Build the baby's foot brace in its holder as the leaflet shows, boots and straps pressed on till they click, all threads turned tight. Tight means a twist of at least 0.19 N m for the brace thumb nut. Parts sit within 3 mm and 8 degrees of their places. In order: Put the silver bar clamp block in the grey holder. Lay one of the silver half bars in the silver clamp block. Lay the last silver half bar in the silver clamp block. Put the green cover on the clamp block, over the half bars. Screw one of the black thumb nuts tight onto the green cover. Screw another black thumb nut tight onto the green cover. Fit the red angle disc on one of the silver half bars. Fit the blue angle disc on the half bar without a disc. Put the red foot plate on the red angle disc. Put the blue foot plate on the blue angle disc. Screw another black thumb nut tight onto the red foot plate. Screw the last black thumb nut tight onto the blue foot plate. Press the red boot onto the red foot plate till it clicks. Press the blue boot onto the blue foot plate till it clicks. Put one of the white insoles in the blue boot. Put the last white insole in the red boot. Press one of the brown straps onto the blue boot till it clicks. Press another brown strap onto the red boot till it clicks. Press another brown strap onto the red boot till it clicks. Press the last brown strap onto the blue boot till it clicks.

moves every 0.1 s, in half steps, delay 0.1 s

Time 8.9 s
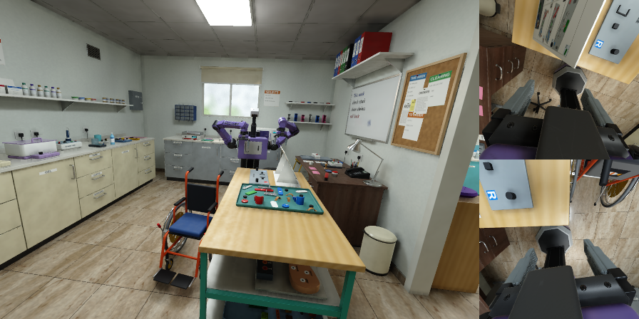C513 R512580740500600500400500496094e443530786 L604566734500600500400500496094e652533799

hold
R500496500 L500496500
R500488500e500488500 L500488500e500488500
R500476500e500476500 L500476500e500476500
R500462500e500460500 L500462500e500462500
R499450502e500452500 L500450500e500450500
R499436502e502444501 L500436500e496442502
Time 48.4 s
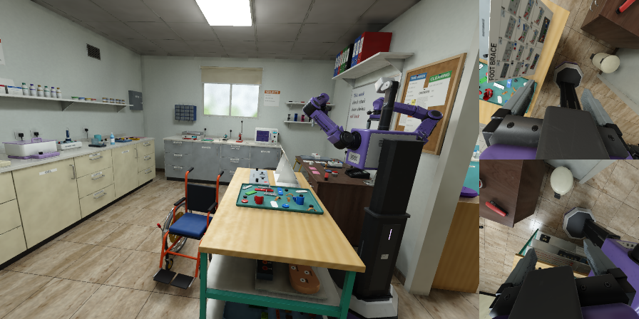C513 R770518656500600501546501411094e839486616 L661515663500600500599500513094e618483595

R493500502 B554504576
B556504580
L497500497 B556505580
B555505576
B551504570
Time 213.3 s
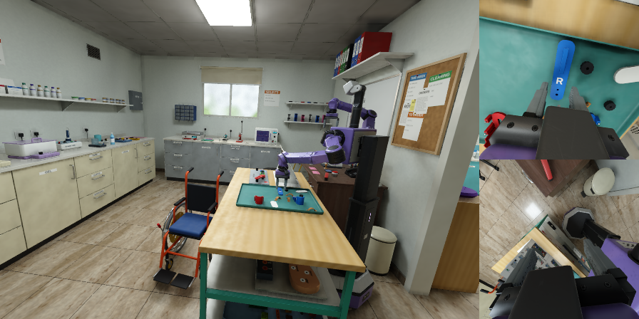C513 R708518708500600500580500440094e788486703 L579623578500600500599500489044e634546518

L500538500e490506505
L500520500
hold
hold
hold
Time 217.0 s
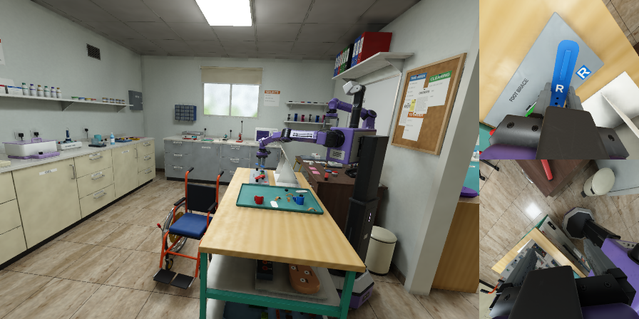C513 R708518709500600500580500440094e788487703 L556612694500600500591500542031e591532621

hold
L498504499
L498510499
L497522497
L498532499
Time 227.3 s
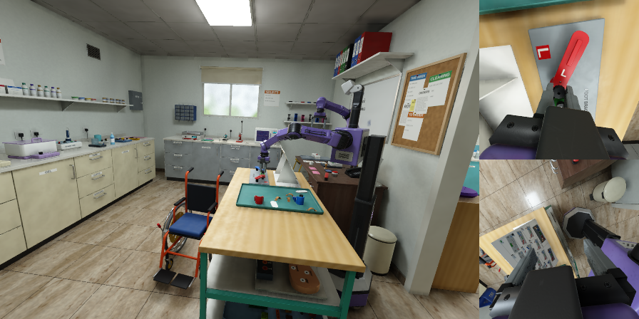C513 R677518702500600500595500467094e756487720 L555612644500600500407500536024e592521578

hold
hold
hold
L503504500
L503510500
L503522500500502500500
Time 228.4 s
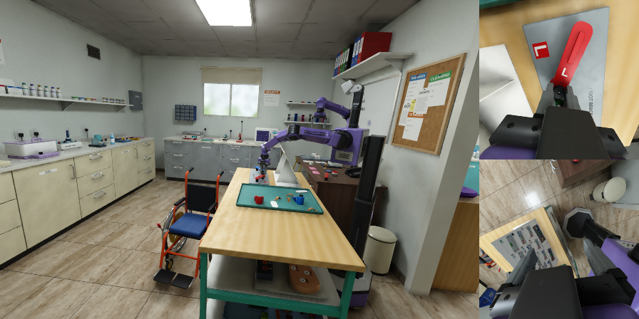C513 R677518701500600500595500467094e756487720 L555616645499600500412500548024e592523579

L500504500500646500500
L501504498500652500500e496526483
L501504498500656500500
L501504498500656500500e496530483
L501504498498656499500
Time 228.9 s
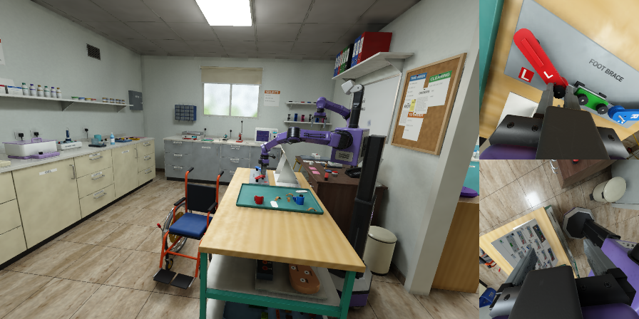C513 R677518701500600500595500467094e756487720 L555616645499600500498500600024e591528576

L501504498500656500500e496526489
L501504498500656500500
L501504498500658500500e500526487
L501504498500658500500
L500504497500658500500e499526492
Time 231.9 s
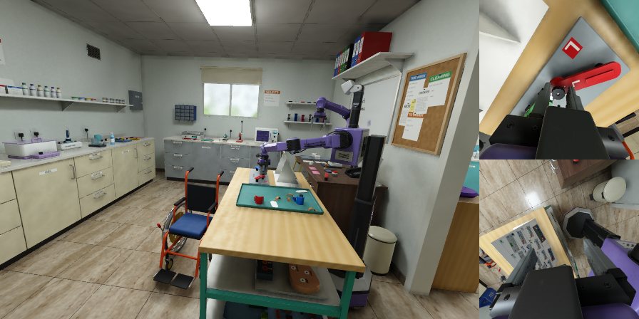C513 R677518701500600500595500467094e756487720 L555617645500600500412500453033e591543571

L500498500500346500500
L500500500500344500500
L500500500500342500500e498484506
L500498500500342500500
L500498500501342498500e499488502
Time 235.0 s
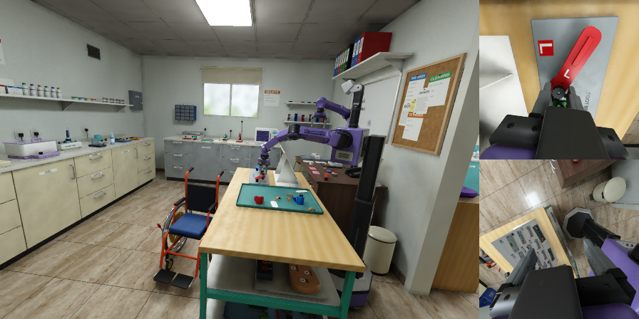C513 R677518701500600500595500467094e756486720 L555616645500600500404500529033e592522580

L500500500500570500500
L501500498500610500500e496524480
L501500498500634500500
L501500498500646500500
L500500500500654500500e497526485
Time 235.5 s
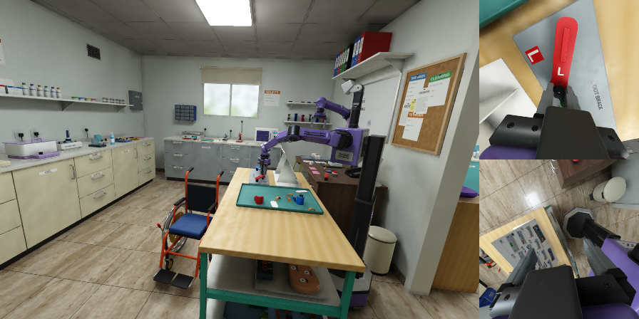C513 R677518701500600500595500467094e756487720 L555616645500600500428500570024e591525578

L500500500500656500500
L500500500499656502500e497528485
L500500500499656502500
L500500500500656500500
L500500500500656500500e501522490
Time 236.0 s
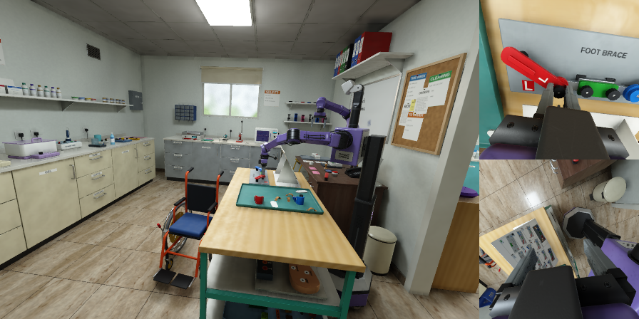C513 R677518701500600500595500467094e756486720 L555616645500600500525500597024e591529575

L500500500500656500500
L501500498499658502500e499524492
L500500497500658500500
L498500499500658500500e502520489
L498500499500656500500
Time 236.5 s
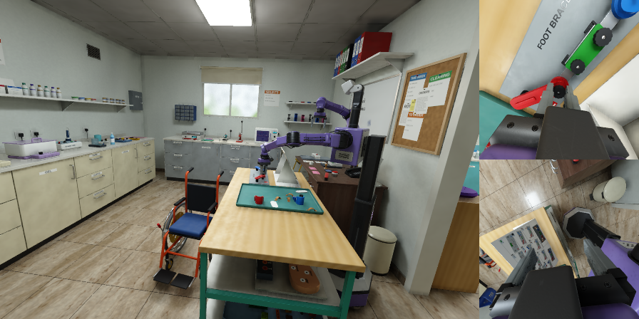C513 R677518701500600500595500467094e756487720 L555617645500600500597500524024e591534574

L498500499502656501500e501522490
L498500499502656501500
L500500500502656501500
L500500500502656501500e502518491
L500500500502656501500
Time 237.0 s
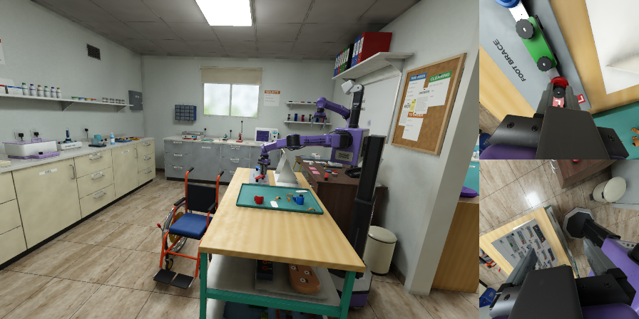C513 R677518701500600500595500467094e756487720 L555617645500600500560500420024e591538573

L500500500502658501500e502520491
L500500500502658501500
L500500500502658501500e502520491
L500500500500656500500
L500500500500656500500
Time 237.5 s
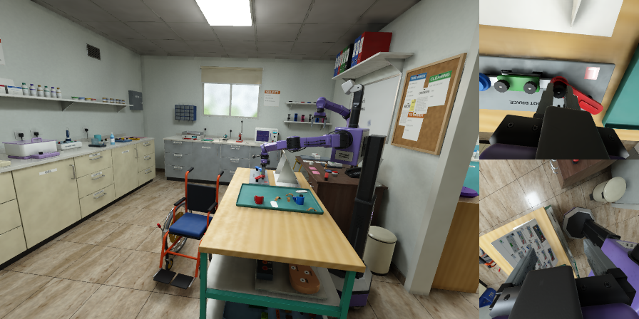C513 R677518701500600500595500467094e756486720 L555617645500600500469500405024e591540572

L500500500500656500500e504516493
L500500500500650500500
L500500500500610500500
hold
hold
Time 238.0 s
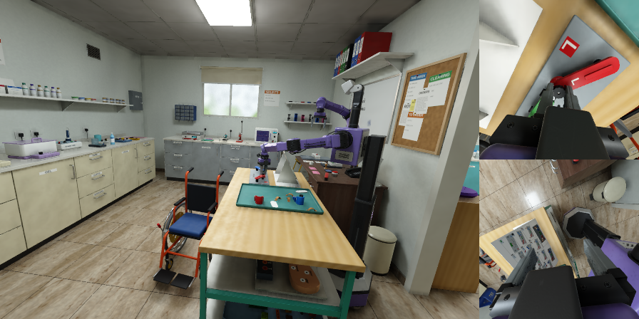C513 R677518701500600500595500467094e756487720 L555617645500600500403500476024e591543571

L501500498500508500500
hold
hold
hold
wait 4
L501500498501468498510
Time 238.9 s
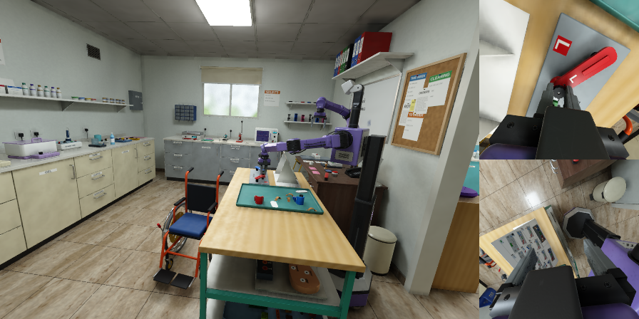C513 R677518701500600500595500467094e756487720 L555617645499600500401499487024e591543571

L501500498501432498500e500498497
L501500498501392498500
L500498500500366500500e499492502
L500498500500352500500
L502498501500346500500
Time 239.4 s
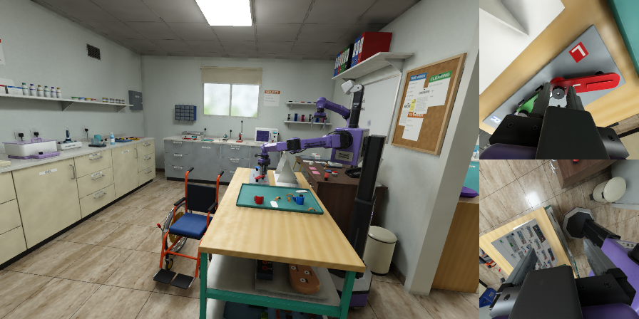C513 R677518701500600500595500467094e756487720 L555617644500600500423500436034e591542571

L502500501500344500500e498486506
L500498500500344500500
L500500500500344500500
L498498499500344500500e498486506
L500500500501344498500
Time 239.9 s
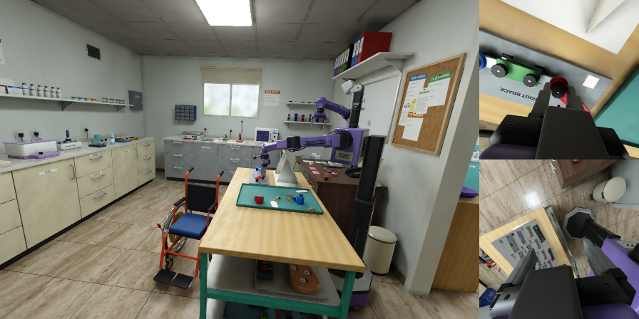C513 R677518701500600500595500467094e756487720 L555617644499600500529500404034e591538572

L500500500501342498500
L500500500501342498500e499486504
L500498500500342500500
L500500500500344500500
L500500500500344500500e500480506
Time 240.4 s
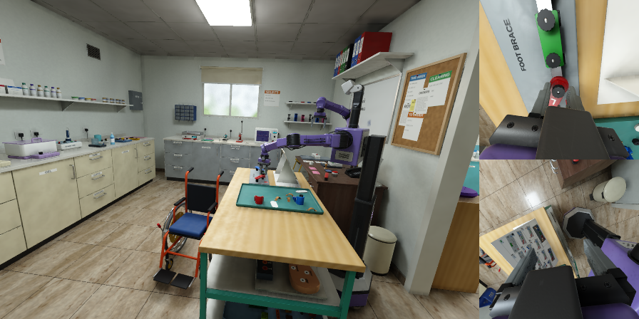C513 R677518701500600500595500467094e756487720 L555617644500600500595500469034e591536572

L500500500501344498500
L500500500501344498500e499488507
L500498500501344498500
L501500498501344498500
L500498500500344500500e501480508
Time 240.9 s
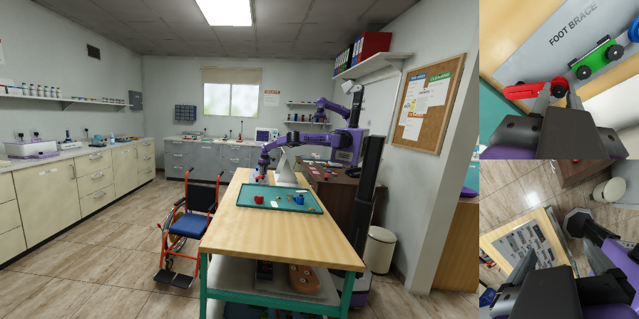C513 R677518701500600500595500467094e756487720 L555617644500600500573500568034e590532574

L501500498498342499500
L500500500501342498500
L500500500501344498500e501478514
L500498500500344500500
L500498500500344500500e503478515
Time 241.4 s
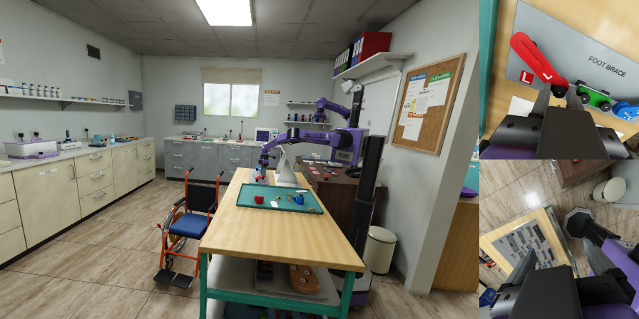C513 R677518701500600500595500467094e756486720 L555617644500600500475500597034e591528576

L500498500500344500500
L500500500500350500500e505476512
L500500500500390500500
hold
L500500500500474500500
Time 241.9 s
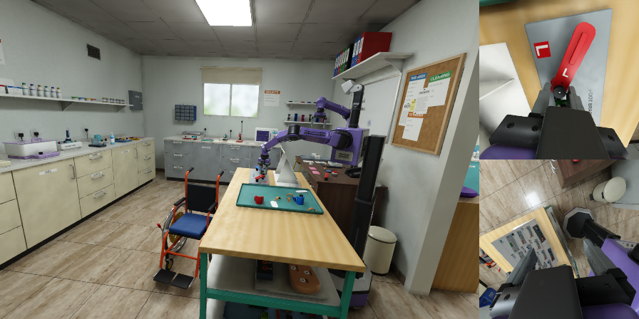C513 R677518701500600500595500467094e756486720 L555617645500600500407500536034e591523579

hold
hold
hold
hold
L500500500500534500466
L500500500500570500500e499512486
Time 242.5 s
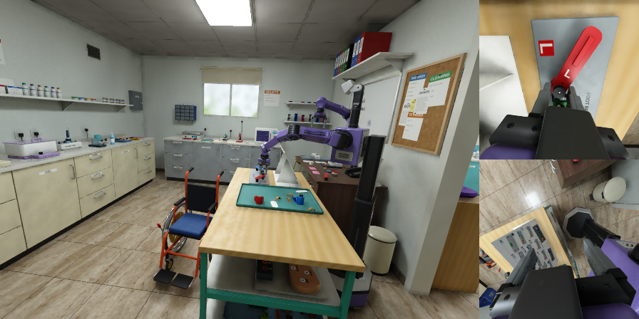C513 R677518701500600500595500467094e756486720 L555617645500600500404500530034e592522580

L501500498500610500500
L500500497500634500500e494528482
L501500498500648500500
L501500498500654500500
L498500499500654500500e497526485
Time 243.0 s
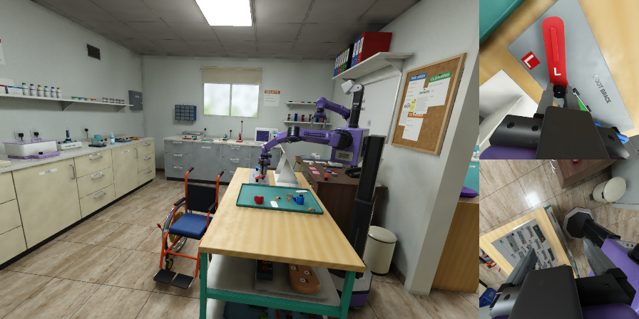C513 R677518702500600500595500467094e756486720 L556617645500600500444500583024e591526577

L500500500500656500500
L500500500500656500500
Re501500498 L500500500500656500500e499524486
L500500500500656500500
L500500500500656500500
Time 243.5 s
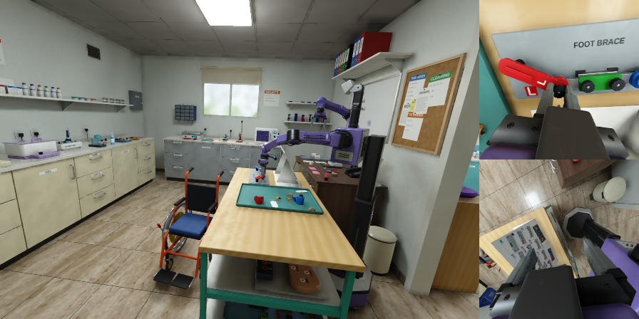C513 R677518701500600500595500467094e756486720 L555617645500600500545501589024e591530575

L501500498500658500500e500522487
L501500498500658500500
L501500498500658500500
L501500498500656500500e501522490
L501500498500656500500
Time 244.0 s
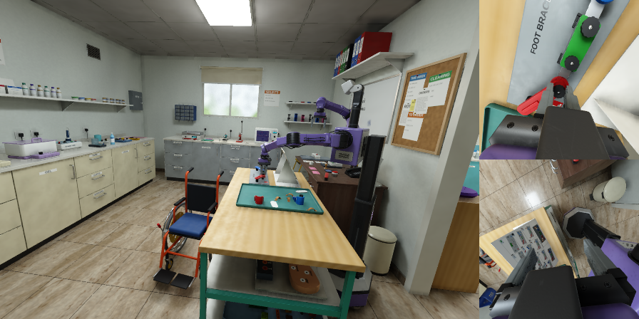C513 R677518701500600500595500467094e756486720 L555617645500600500600500503024e591534573

L501500498500656500500
L501500498500656500500e502520491
L501500498500656500500
L501500498500658500500
L501500498500658500500e501520496
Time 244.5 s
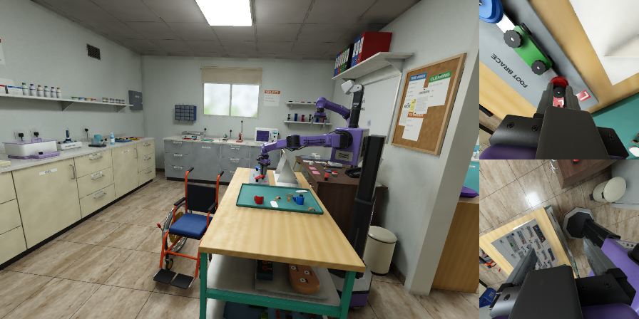C513 R677518701500600500595500467094e756486720 L555617645500600500542500409024e591538572

L500500497500658500500
L500500497500656500500
L500500497500656500500e501518498
L500500497499656502500
L500500497499656502500e503520497
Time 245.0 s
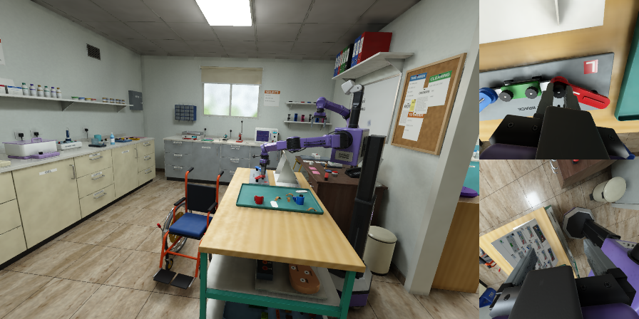C513 R677518702500600500595500467094e756487720 L555617645500600500449500414024e591541571

L500500497499650502500
L500500497500610500500
L500500497500564500500
hold
hold
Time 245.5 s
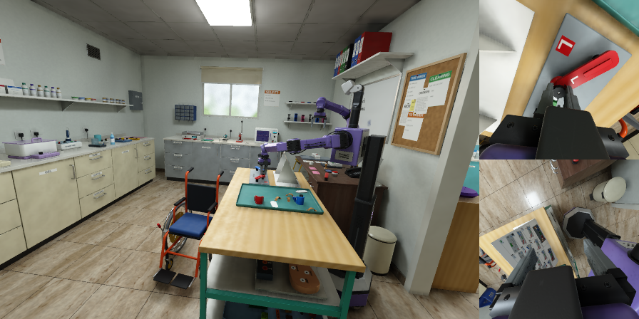C513 R677518702500600500595500467094e756487720 L556617645500600500401500484024e591544571

hold
hold
L500500497500466500510
L500500497500430500500e500498500
L500498500500390500500
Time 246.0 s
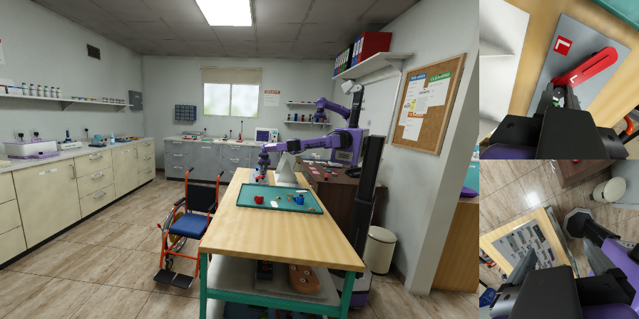C513 R677518702500600500595500467094e756486720 L555617644500600500402500480034e591543570

L502500501500366500500
L500500503500352500500e499490504
L499498502500346500500
L500500500501344498500
L500500500501344498500e497484503
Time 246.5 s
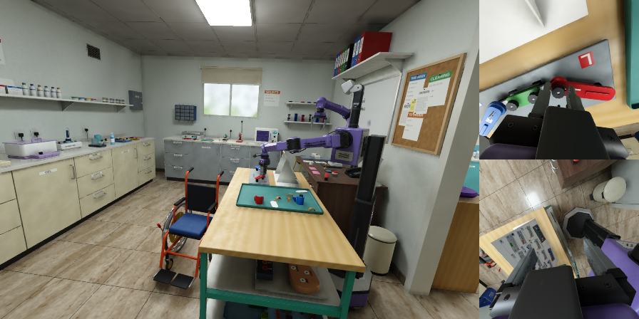C513 R677518701500600500595500467094e756486720 L555617645500600500447500415034e591542571

L500500500500344500500
L500500500500344500500e498486506
L500498500500344500500
L500500500500342500500e499488504
L500498500501344498500
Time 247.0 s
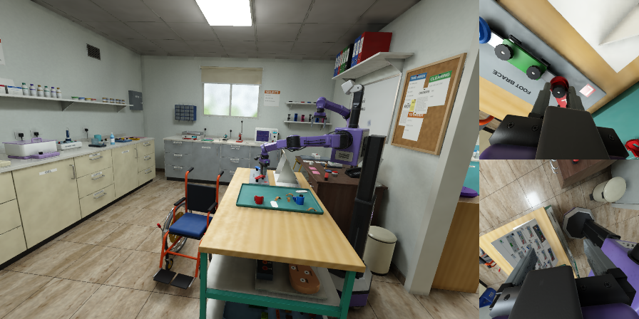C513 R677518701500600500595500467094e756486720 L555617645500600500548500413034e591538572

L500500500501342498500
L500498500501344498500e498484509
L500500500500344500500
L500498500498344499500
L501500498500344500500e499484507
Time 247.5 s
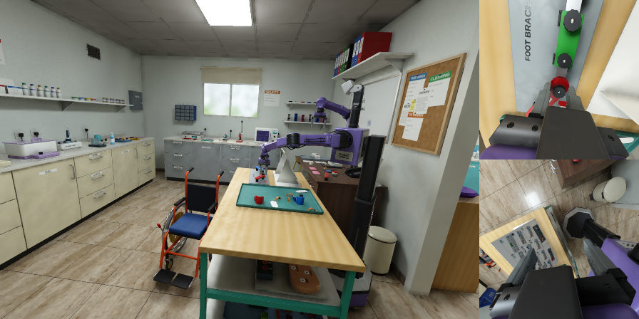C513 R677518701500600500595500467094e756486720 L555617645500600500600500500034e591535573

L500498500501342498500
L501500498501342498500
L500498500501342498500e499482510
L500500500500344500500
L500500500500344500500
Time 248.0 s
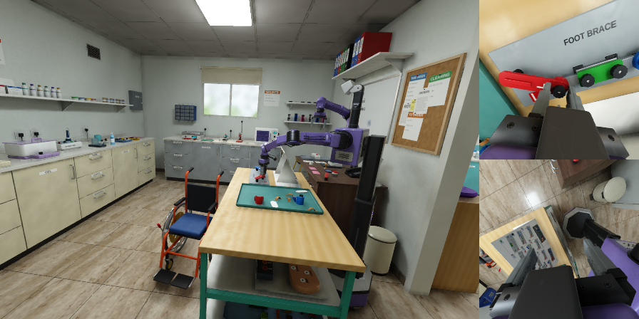C513 R677518701500600500595500467094e756487720 L555617644500600500548500588034e591531575

L500500500500344500500e502476513
L500498500501344498500
L500500500501344498500e502480513
L500500500501344498500
L498500499500350500500e504478514
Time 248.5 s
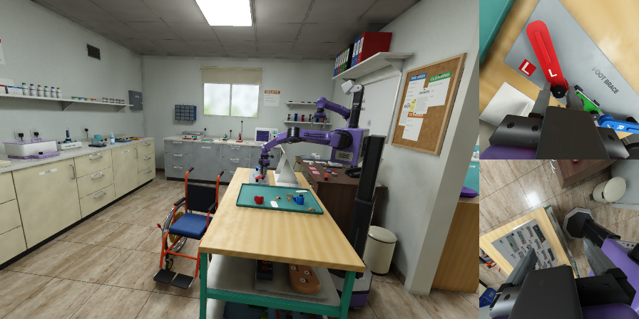C513 R677518701500600500595500467094e756487720 L555617645500600500438500578034e591525578

L498500499500390500500
L500498500
L500500500500474500500
hold
hold
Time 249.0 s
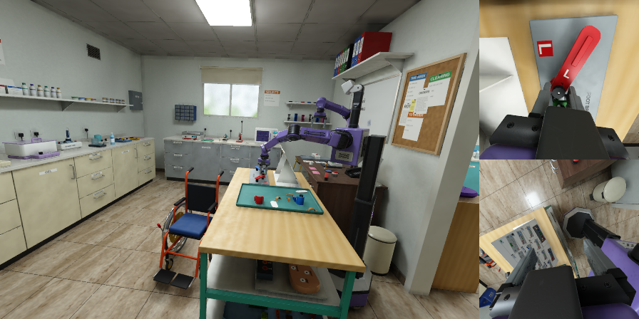C513 R677518701500600500595500467094e756486720 L555617644500600500405500530034e591523579

hold
hold
hold
L500498500500534500467
L500498500500570500500
L501500498500610500500e496520486
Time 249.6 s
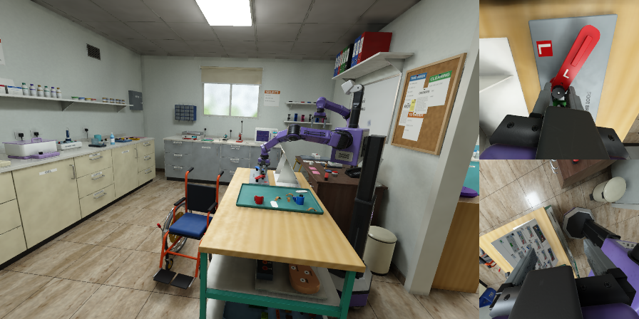C513 R677518701500600500595500467094e756486720 L555617645500600500407500537024e591523579

L501500498500634500500
L501500498500648500500e495530485
L501500498500654500500
L500500500500654500500e497528485
L500500500499656502500
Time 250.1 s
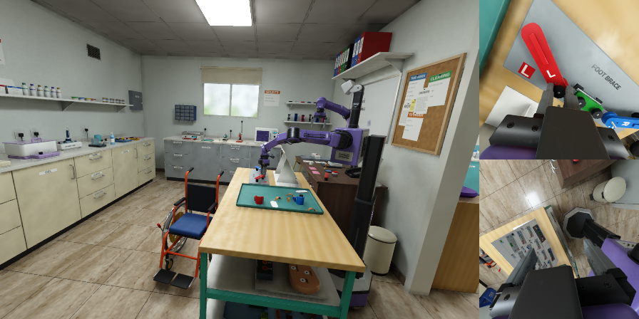C513 R677518701500600500595500467094e756487720 L555617645500600500473500596024e591527576

L500500500499656502500
Re500500500 L498500499500656500500e499522489
L500500497500656500500
L500500497500656500500e499528489
L500500497499658502500
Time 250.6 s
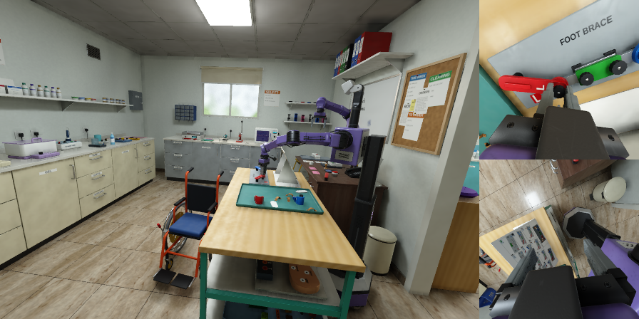C513 R677518702500600500595500467094e756486720 L555617645500600500571500570024e591532575

L500500497500658503500
L500500497502658501500e499522492
L498500499500656500500
L498500499500656500500
L498500499500656500500e502518494
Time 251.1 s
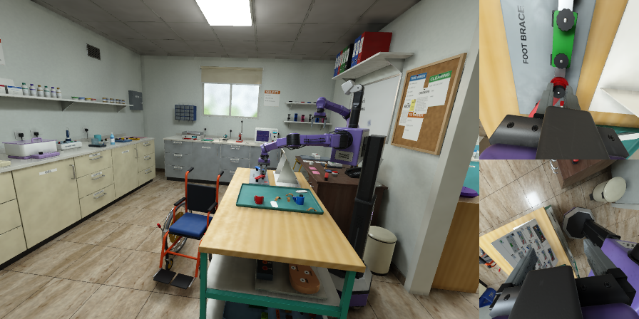C513 R677518702500600500595500467094e756486720 L555617645500600500596500471024e591536573

L500500497502656501500
L500500497502656501500e502520489
L500500497502656501500
L498500499502658501500
L498500499502658501500e501520496
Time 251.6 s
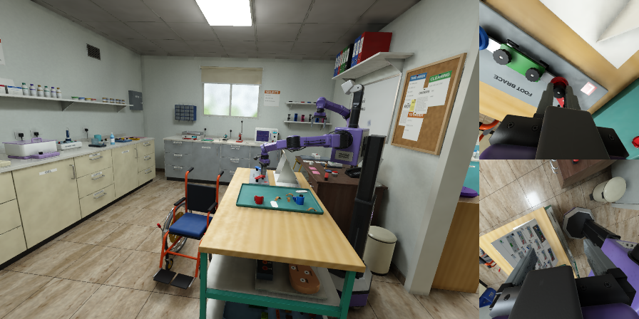C513 R677518702500600500595500467094e756486720 L555617645500600500522500402024e591539572

L498500499502656501500
L498500499502656501500
L498500499500656500500e504514493
L498500499500658500500
L498500499500650500500e504520495
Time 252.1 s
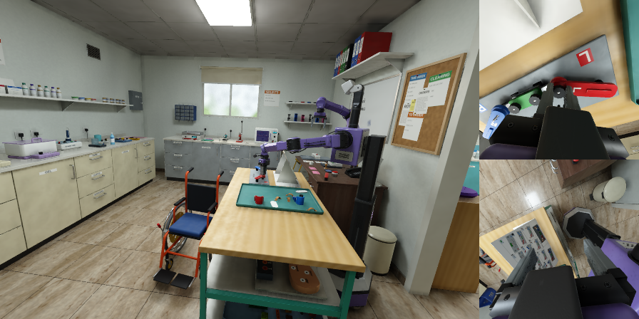C513 R677518702500600500595500467094e756486720 L555617645500600500425500434024e591542571

L501500498502610501500
hold
L501500498500526500500
hold
hold
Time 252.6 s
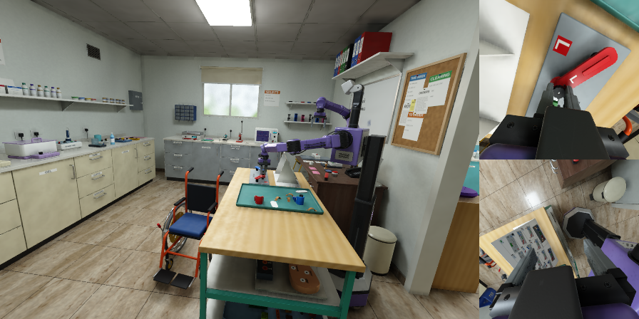C513 R677518702500600500595500467094e756486720 L555617645500600500401500487024e592544571

hold
hold
L501500498500466500510
L501500498500428500500
L500498500501388498500e497490503
L500498500501364498500
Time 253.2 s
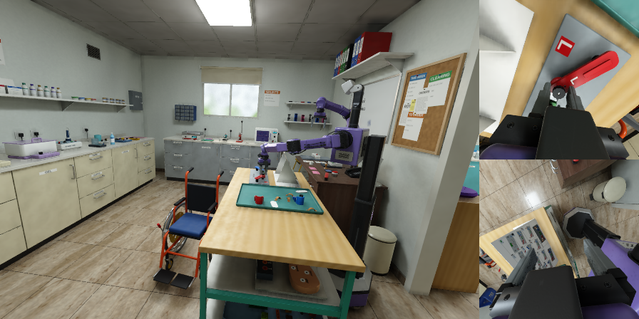C513 R677518701500600500595500467094e756486720 L555617644500600500403500474034e592544571

L500500500501350498500
L500500500500344500500e497486503
L500500500500340500500
L502500501500340500500e498488506
L502498501500340500500
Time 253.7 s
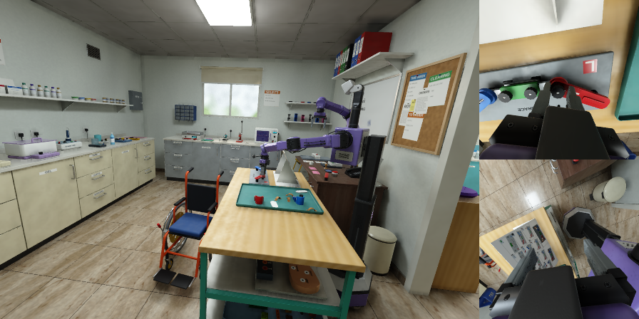C513 R677518701500600500595500467094e756486720 L555617644500600500468500405034e591541571

L500498500500340500500e499486504
L500498500500340500500
L500500500501340498500
L500500500501340498500e499484504
L500500500501340498500
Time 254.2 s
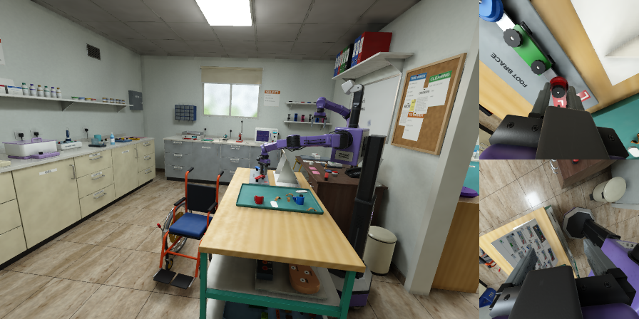C513 R677518701500600500595500467094e756486720 L555617645499600500569500428034e591537572

L500500500500340497500
L500500500498340499500e501480508
L500498500498340499500
L500500500500340500500e500482506
L500498500500340500500
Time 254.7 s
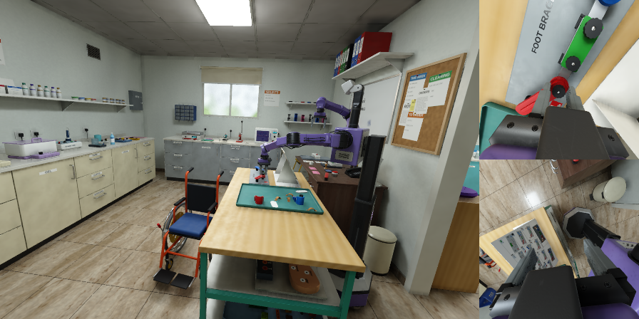C513 R677518701500600500595500467094e756486720 L555617645500600500596500528034e591534574

L501500498500348500500e500484506
L500498500500388500500
L500500500500434500500
hold
L500500500
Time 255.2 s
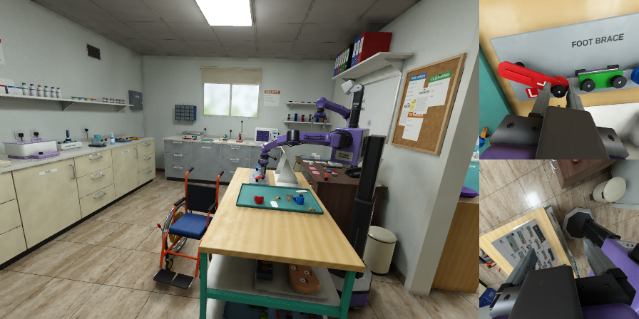C513 R677518701500600500595500467094e756486720 L555617645500600500536500593034e591530575

hold
hold
hold
L500500500500532500467
L500500500500566500500
Re500500500 L500500500500604500500e499516492
